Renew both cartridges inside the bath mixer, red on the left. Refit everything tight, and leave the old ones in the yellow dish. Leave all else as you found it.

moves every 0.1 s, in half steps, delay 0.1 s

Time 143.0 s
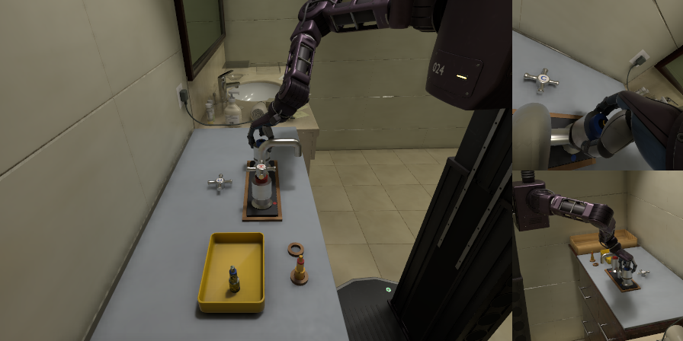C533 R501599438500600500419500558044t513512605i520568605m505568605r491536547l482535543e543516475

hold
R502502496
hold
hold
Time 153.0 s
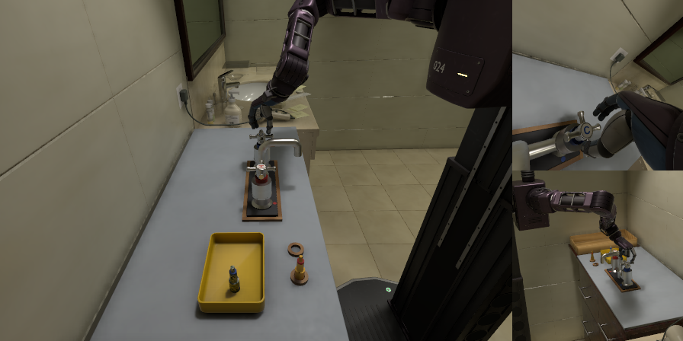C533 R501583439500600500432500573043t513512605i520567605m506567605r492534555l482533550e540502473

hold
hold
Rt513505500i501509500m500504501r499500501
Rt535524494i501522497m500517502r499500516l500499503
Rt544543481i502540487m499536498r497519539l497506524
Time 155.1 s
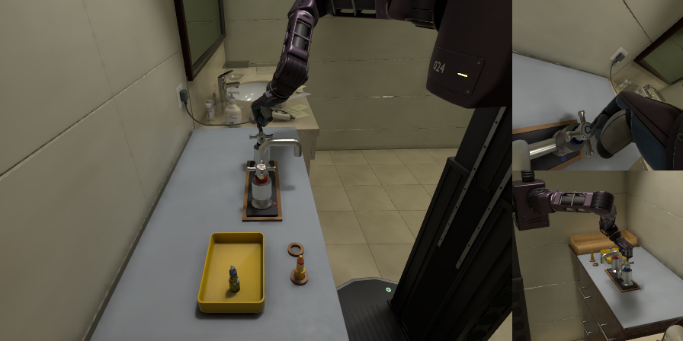C533 R501584439500600500432500573000t519538569i514541605m505537563r492534555l481532550e540503473

R501514497t499500499
R502514499t499500499
R503518498
R502522496i500501500
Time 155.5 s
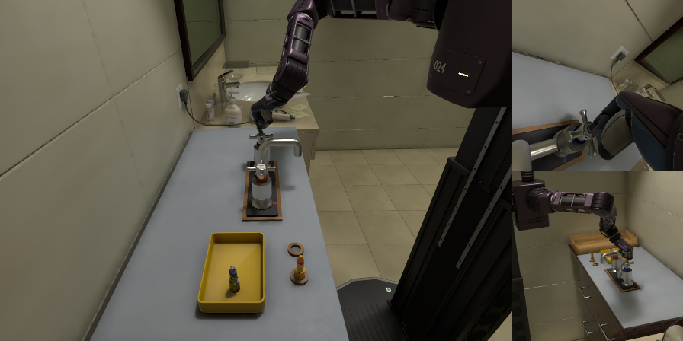C533 R501586439499600500432499573000t518537568i515539604m505537562r492534555l481532550e540504472

R502526496
hold
Ri500501501
Ri500502501
R503518493
R503510493i500502501
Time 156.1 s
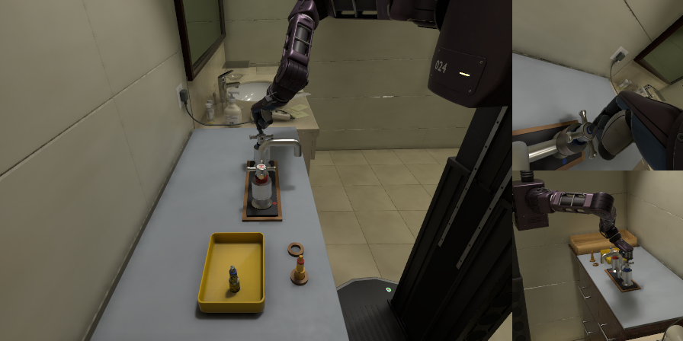C533 R501586439498600501432498573000t517537568i515538604m505537562r492534555l481532550e540504472

R502500496
R502490496i500502501
R501480497i499503501
R502480496i499501500
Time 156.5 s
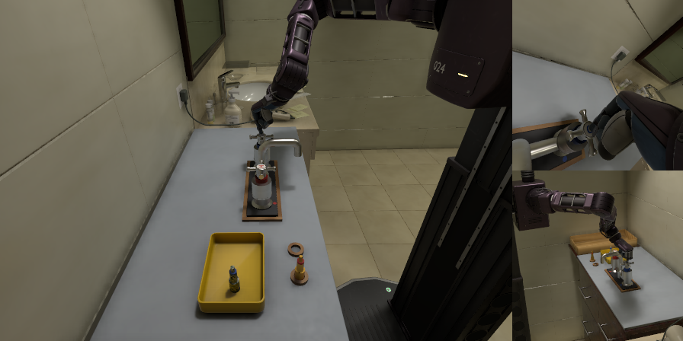C533 R501586439500600500432500573000t517537568i515540604m505537562r492534555l481532550e540504473

hold
Ri500499500
hold
hold
hold
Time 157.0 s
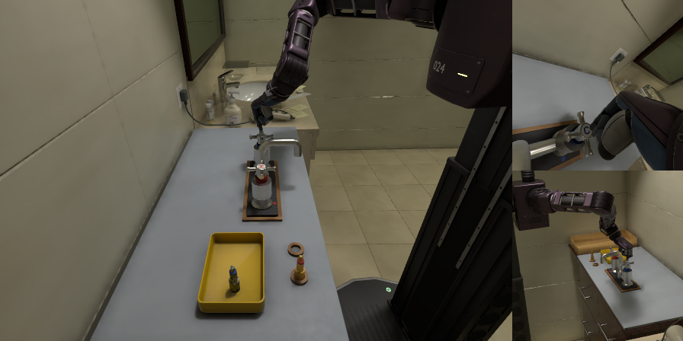C533 R501583439500600500432500573000t517537568i514541605m505537562r492534555l481532550e540503473

hold
Rt500500507i499507502m500500504
Rt499493524i500523504m499504519
Rt496472536i501538502m499523537
Rt496457528i504535499m500543537l501501500
Rt497461513i505528496m501547523
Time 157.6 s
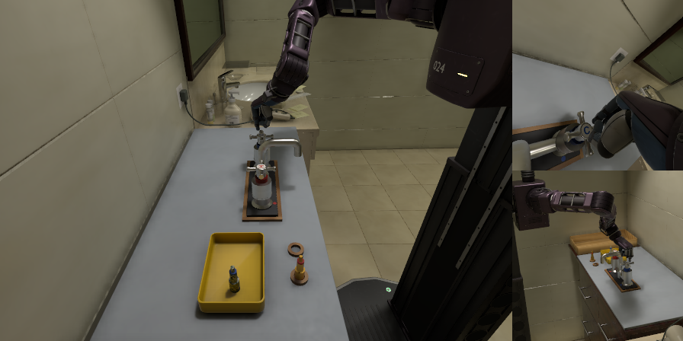C533 R501583439500600500432500573007t516531591i514562608m504541583r492534555l481532550e540503473

Rt499475500i505515496m501531506
Rt499489498m501516500
hold
Rt500498500m500503500
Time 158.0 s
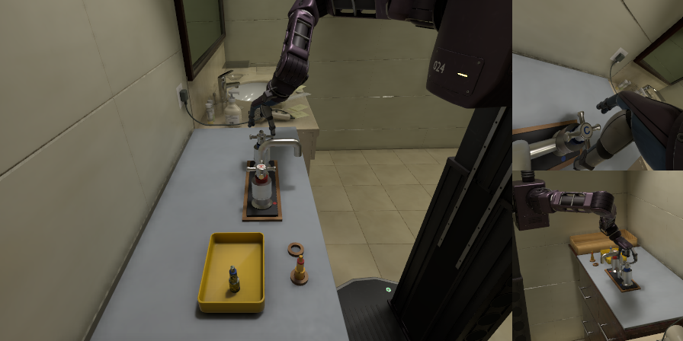C533 R501583439500600500432500573081t513492603i519586605m505587605r492534555l482533550e540503473

hold
hold
hold
R500478481t500510501i500491500m500489500e488472484
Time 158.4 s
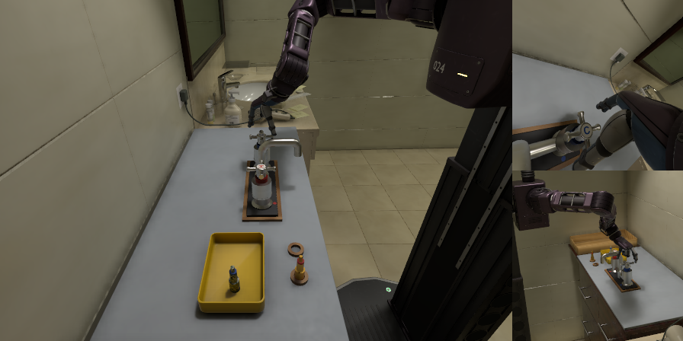C533 R501583439500600500432500573081t513489603i520586605m505590605r492534555l482533550e540503473

R501460460t500511501i500490500m500488500e472448463
R499450430t500513501m500488500e455434436
R500458408t500511500i500493499m500489500e445438412
R499474392500498500500t500505500i500499500m500497500l500500499e441452393
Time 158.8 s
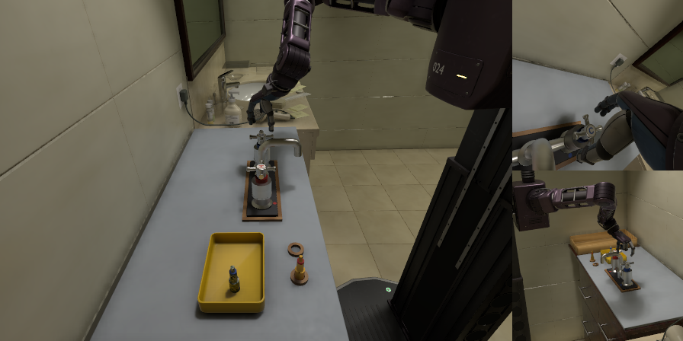C533 R501576430500600500432500573062t513502605i520575606m505577605r492534555l482533550e536495467

R499492388t500504500i500497500m500496500e444460379
R500508390t500505500i500498500e451466364
R500518394500498500500t500511500i500494500m500495500r500500498l501500499e462474359
R500520406t500502500i500499500m500498500r499500500l501500500e474494382
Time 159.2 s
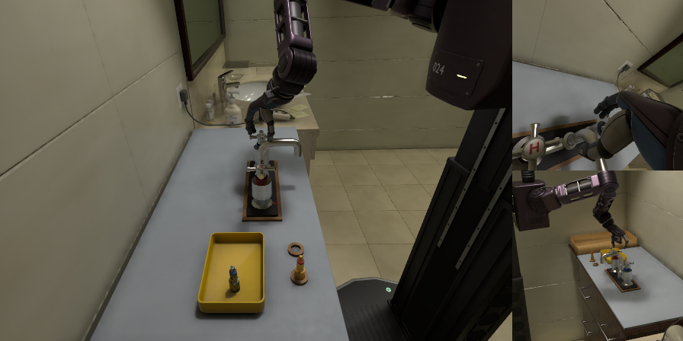C533 R501575411500600500431500572052t513507605i520572605m505572605r492534555l482533550e524486443

R501520422t500497500r500500501l500500501
R501520445i500501500r500500501
R501520464t500497500
R502512480
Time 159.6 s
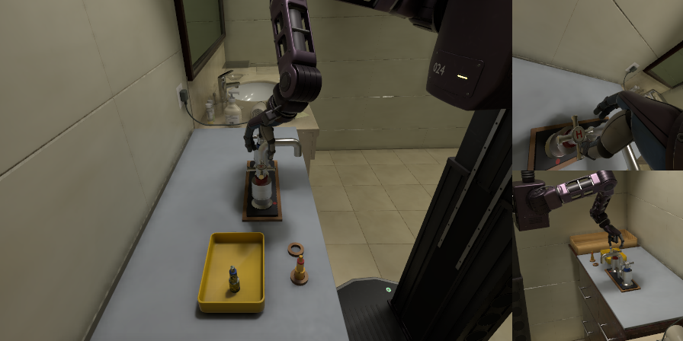C533 R500580395500600500431500572049t513508605i520571605m505570605r492534556l482533550e520487425

hold
hold
hold
R503522501
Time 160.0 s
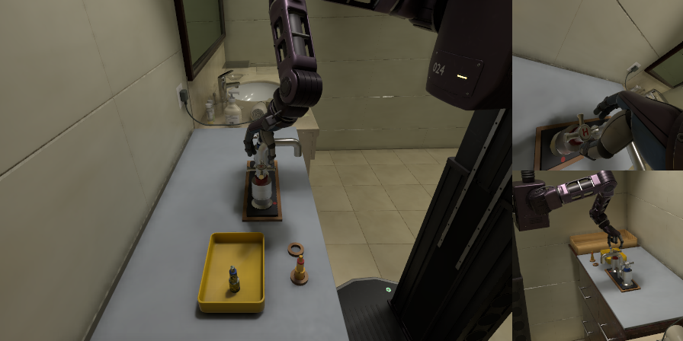C533 R500581393500600500431500572050t513508605i520571606m505570605r492534556l482533550e520489422

R502544499
R502554499
R502544499
R502526499
